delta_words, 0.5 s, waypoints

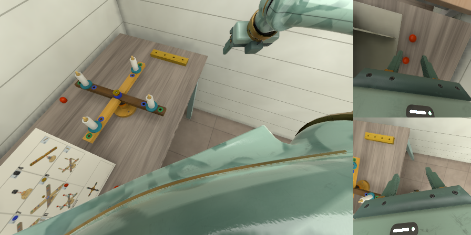R 204 322 427, -3 86 50, 100 1 5, 68. L -598 525 -78, -10 96 -25, -93 0 37, 48. Base. Camera 639, 0 89 47, 100 0 0

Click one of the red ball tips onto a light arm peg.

R right 0 L left 18 down 57 near 45 ccw 10 B500500500
